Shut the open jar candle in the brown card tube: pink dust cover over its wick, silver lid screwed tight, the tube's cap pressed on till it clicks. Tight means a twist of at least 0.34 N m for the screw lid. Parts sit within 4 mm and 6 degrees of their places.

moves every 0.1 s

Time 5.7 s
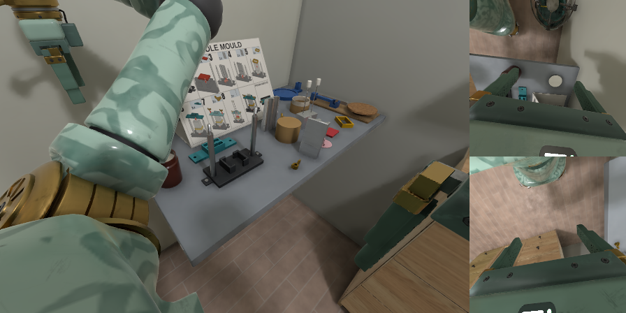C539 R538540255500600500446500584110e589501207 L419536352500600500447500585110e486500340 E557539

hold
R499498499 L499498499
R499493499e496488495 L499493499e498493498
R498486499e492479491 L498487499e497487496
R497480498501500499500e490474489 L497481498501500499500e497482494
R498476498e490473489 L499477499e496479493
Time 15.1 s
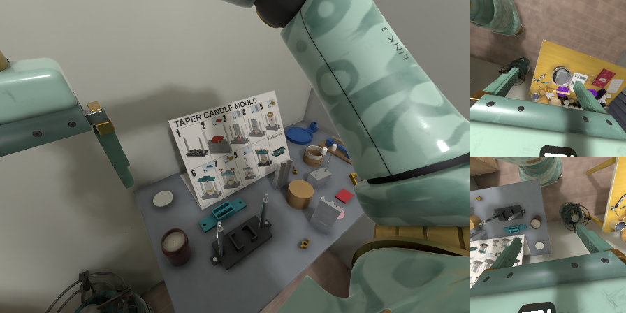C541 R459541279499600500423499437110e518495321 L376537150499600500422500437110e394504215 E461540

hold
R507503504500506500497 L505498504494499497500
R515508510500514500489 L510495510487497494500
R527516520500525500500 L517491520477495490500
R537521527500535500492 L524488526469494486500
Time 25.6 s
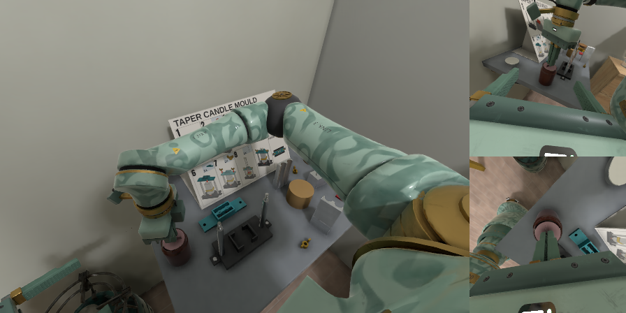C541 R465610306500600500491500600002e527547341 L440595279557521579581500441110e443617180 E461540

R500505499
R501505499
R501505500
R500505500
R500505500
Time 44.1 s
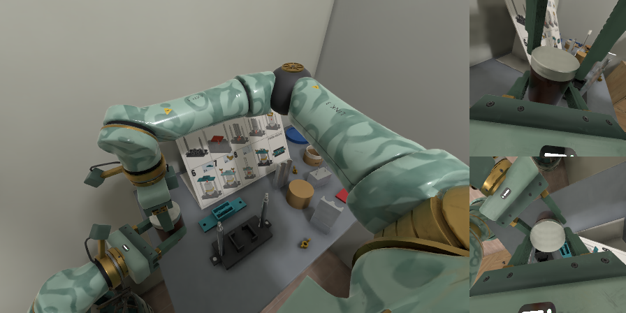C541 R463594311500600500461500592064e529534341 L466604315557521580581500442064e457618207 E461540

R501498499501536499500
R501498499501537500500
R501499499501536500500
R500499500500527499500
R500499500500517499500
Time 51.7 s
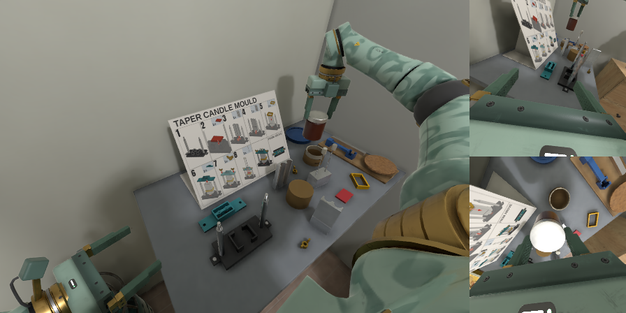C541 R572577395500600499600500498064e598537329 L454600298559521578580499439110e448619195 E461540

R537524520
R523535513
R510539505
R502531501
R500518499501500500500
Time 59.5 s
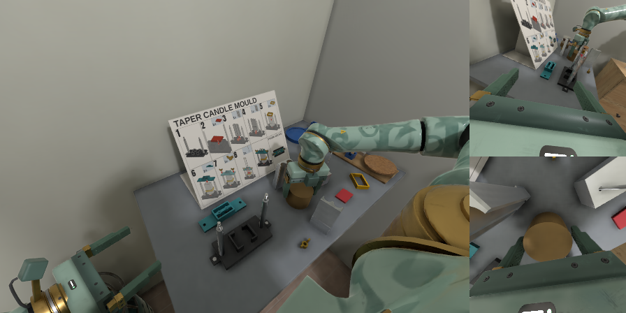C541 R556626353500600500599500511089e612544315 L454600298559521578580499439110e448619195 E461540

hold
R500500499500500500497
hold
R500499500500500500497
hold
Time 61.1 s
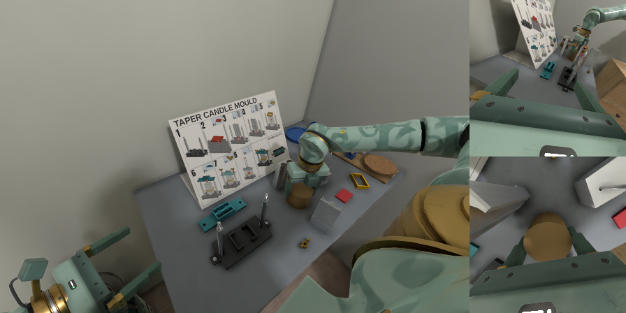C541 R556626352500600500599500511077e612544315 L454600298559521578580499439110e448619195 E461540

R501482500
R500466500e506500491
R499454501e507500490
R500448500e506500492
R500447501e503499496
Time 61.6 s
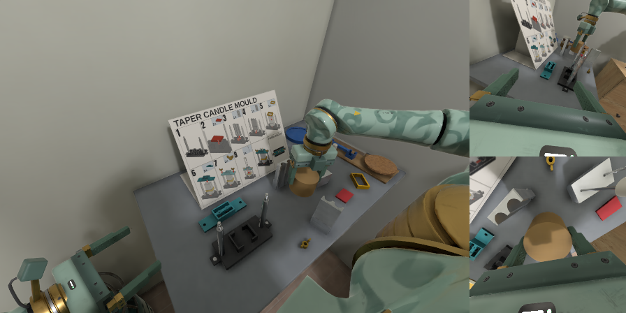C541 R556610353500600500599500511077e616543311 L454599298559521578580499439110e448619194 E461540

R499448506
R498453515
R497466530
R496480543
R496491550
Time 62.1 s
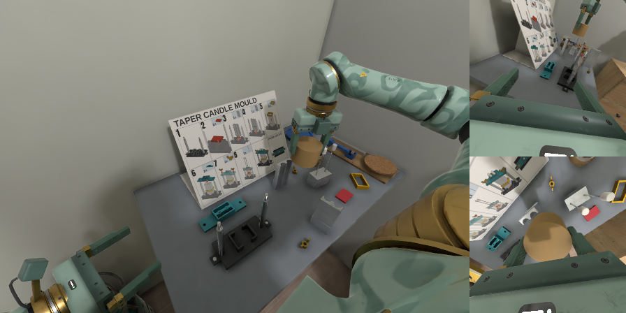C541 R555586364500600500599500511077e610541318 L454600298559521578580499439110e448619195 E461540

R498498552
R505503552
R514507549
R526512540
R536515532
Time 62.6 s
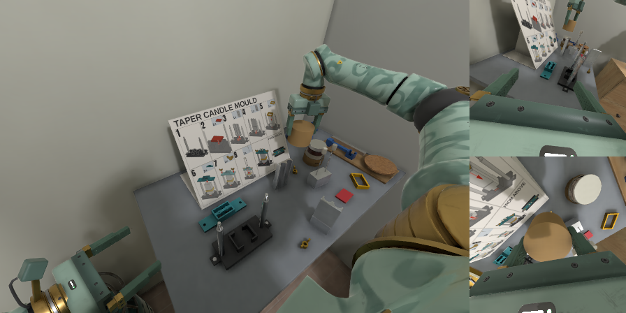C541 R558588388500600499599501511077e599540329 L454600298559521578580499439110e448619194 E461540

R543516526
R545517523
R543518520
R538517518
R526514512
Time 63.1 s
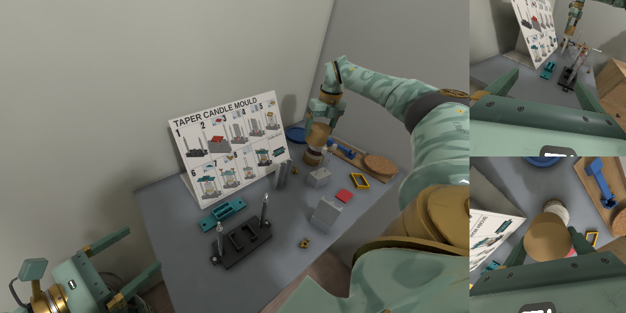C541 R581598401499600499599501511077e596542331 L454599298559521578580499439110e448619194 E461540

R514510506
R506505502501500499500
R502502501
R501500500
hold
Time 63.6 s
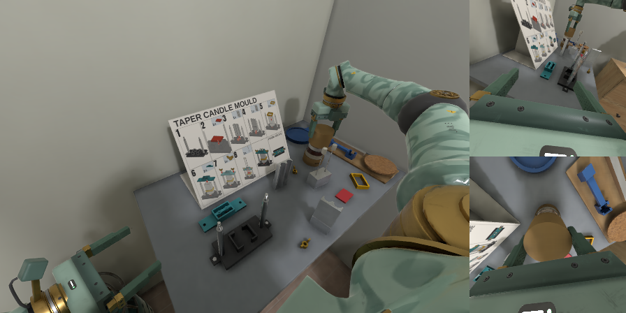C541 R585601403500600500599500511077e595542332 L454600298559521578580499439110e448619194 E461540

hold
hold
R500502501
R500506502
R500511501e497499503
R501514501
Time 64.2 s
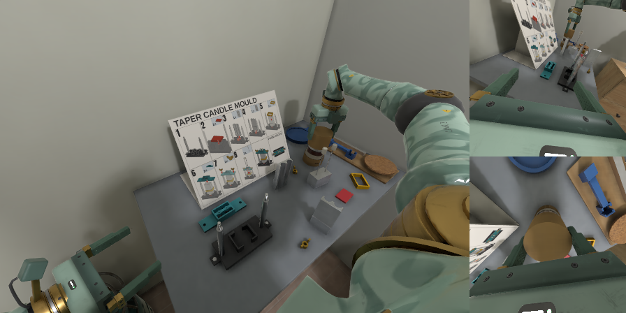C541 R585604404500600500599500511077e594542332 L454599298559521578580499439110e448619194 E461540

R501514500
R501513499
R500510500
R500506500
hold
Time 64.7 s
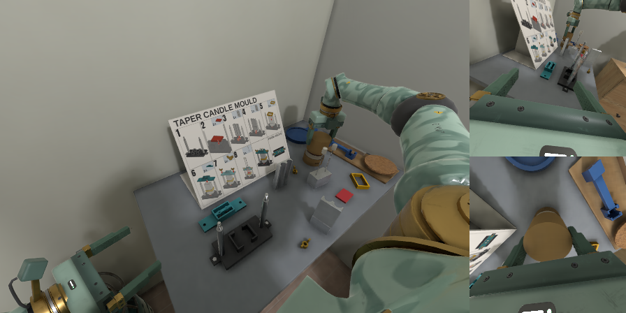C541 R585610404500600500599500511077e593544333 L454599298559521578580499439110e448619194 E461540

hold
hold
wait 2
R499502499
R499504499
R499505499
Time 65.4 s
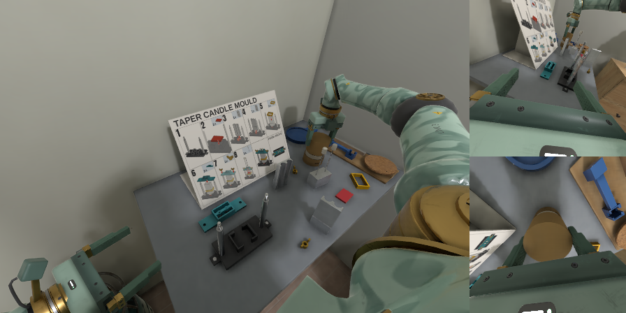C541 R585611404500600500599500511078e593544333 L454599298559521578580499439110e448619194 E461540

R500505500
R500504500
R500504499
R500504499
R500504499
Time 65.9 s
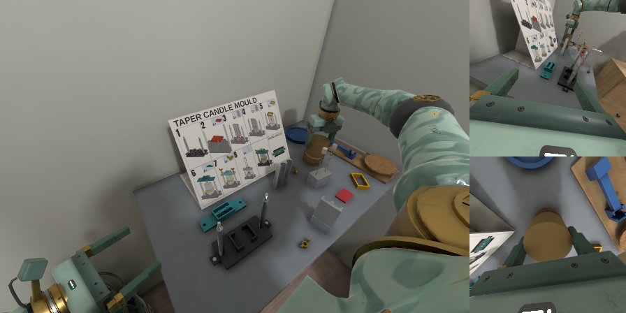C541 R585614404500600500599500511078e593545333 L454599298559521578580499439110e448619194 E461540

R500504500
R500505500
R500505499
R500504499
R500504499
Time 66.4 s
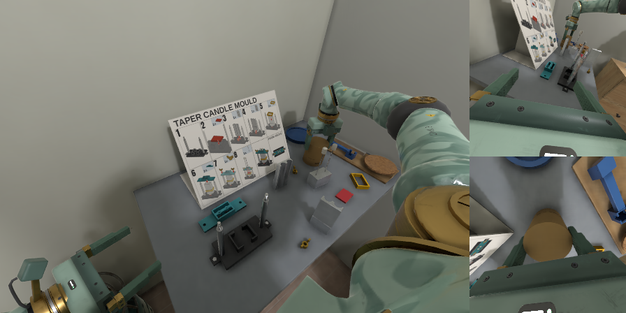C541 R585616404500600500599500511078e592546333 L454599298559521578580499439110e448619195 E461540

R500504499
R500500500
hold
hold
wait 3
R500501499
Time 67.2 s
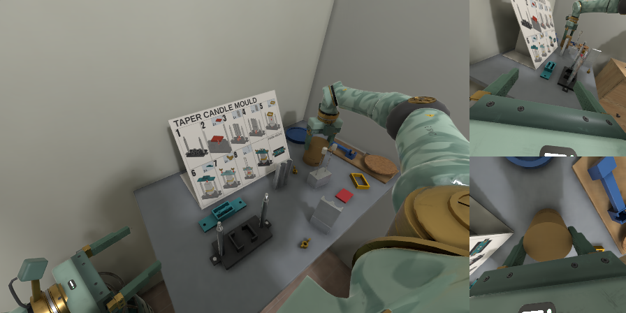C541 R585616404500600500599500511078e592546333 L454599298559521578580499439110e448619195 E461540

R500503499
R500504499
R500506499
hold
hold
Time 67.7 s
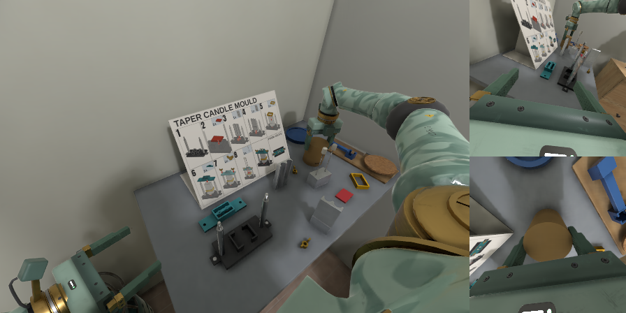C541 R585616404500600500599500511078e592546334 L454599298559521578580499439110e448619195 E461540

R500505499
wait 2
R500501499
R500498499
hold
R500497499
hold
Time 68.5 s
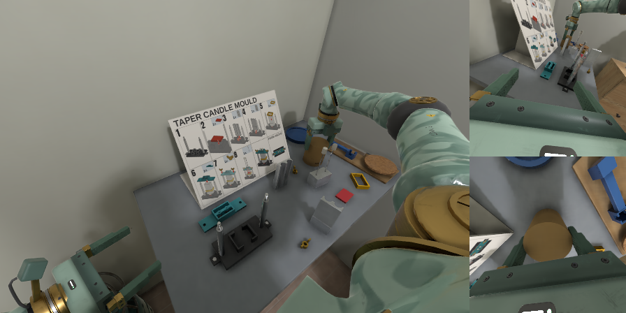C541 R585616404500600500599500511078e592546333 L454599298559521578580499439110e448619194 E461540

hold
R500499499
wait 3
R500499500500500500519
hold
hold
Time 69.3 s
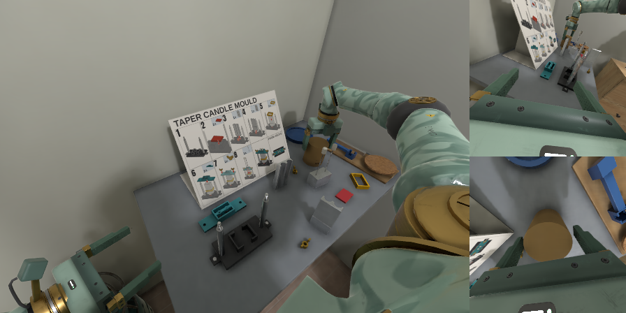C541 R585616404500600500599500511097e592546333 L454599298559521578580499439110e448619194 E461540

hold
R500499499
R500492499
R500484500
R500478500
R500475500
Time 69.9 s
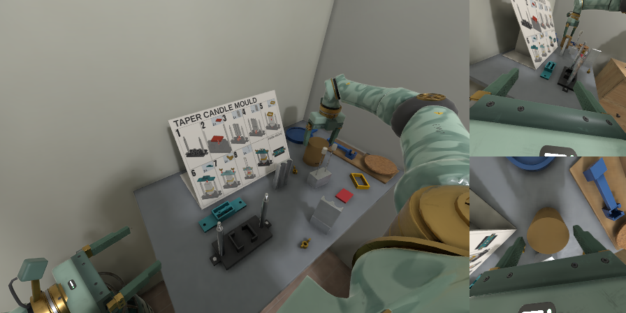C541 R585609404500600500599500511097e593544333 L454599298559521578580499439110e448619194 E461540

R500465500
R500455500
R500459499
R500472499
R500487500
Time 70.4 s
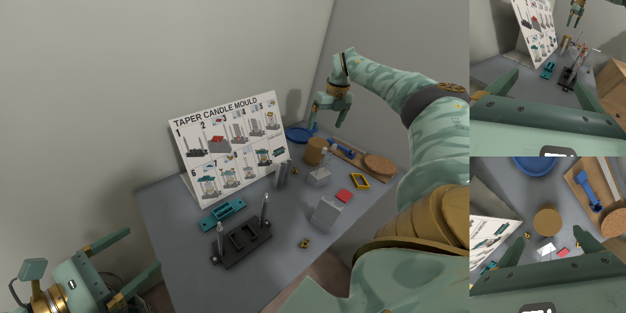C541 R585592404500600500599500511097e595539332 L454599298559521578580499439110e448619195 E461540

R500496500
hold
hold
hold
hold
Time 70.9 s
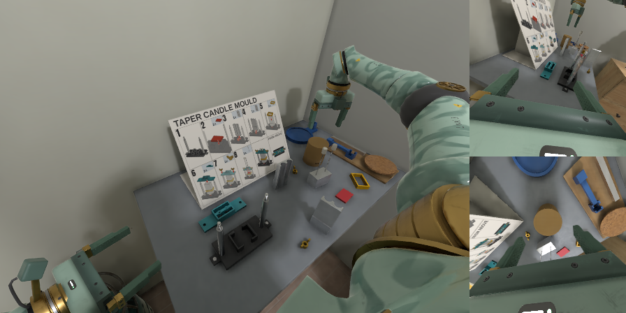C541 R585591404500600500599500511097e594539332 L454599298559521578580499439110e448619194 E461540

hold
hold
hold
hold
hold
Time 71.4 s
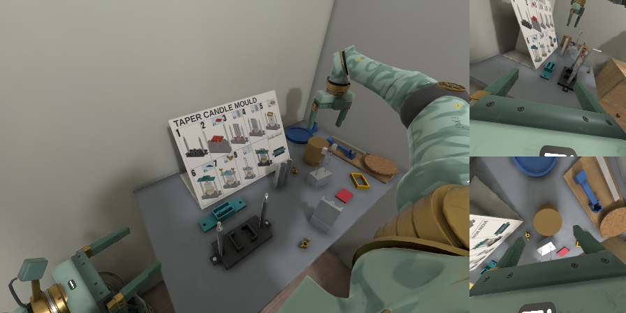C541 R585591404500600500599500511097e594539332 L454599298559521578580499439110e448619194 E461540

done
